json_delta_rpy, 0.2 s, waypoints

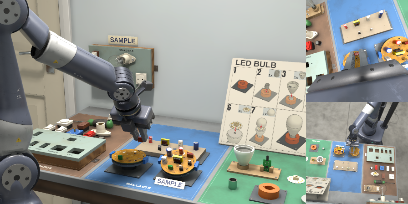R 445 -67 94, 52 16 -84, 28 -96 -1, 16. Camera -450 -854 561, 74 61 -29, 63 -77 -1

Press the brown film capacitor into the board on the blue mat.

{"arm": {"position": {"x": -7.1, "y": -5.4, "z": -14.2}, "rotation": {"roll": -0.1, "pitch": 0.2, "yaw": -0.1}, "grip": 0.00}}
